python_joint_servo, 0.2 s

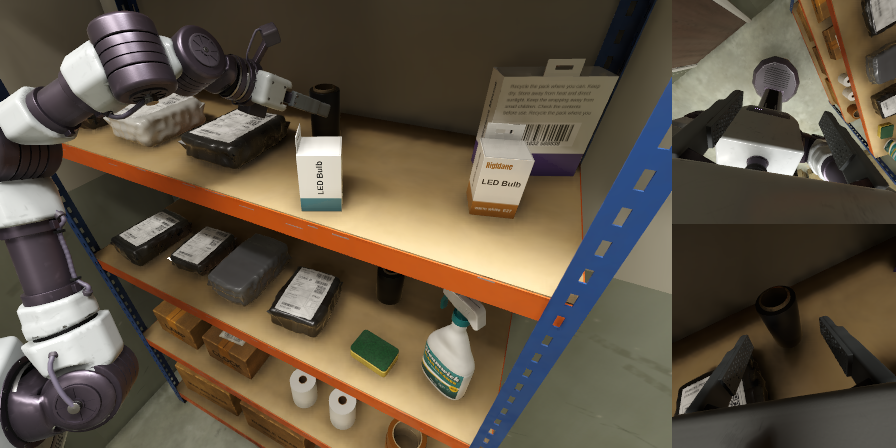R joints 150 -8 68 89 62 18 33, 349 -623 1463, 43 -77 -48, -87 -49 0, 90. L joints 162 4 -125 75 66 108 -61, 309 -19 1368, 0 0 -100, 0 -100 0, 104. Torso joints 681. Camera -292 -492 1686, 76 -22 -62, -29 -96 -2
right.servo_j([2.610, -0.132, 1.192, 1.545, 1.081, 0.307, 0.582])
right.gripper.move(0.090)
left.servo_j([2.830, 0.068, -2.183, 1.310, 1.161, 1.891, -1.072])
left.gripper.move(0.104)
torso.move(0.681)

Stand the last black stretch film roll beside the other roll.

right.servo_j([2.590, -0.095, 1.212, 1.518, 1.061, 0.281, 0.597])
left.servo_j([2.827, 0.066, -2.183, 1.307, 1.158, 1.892, -1.074])
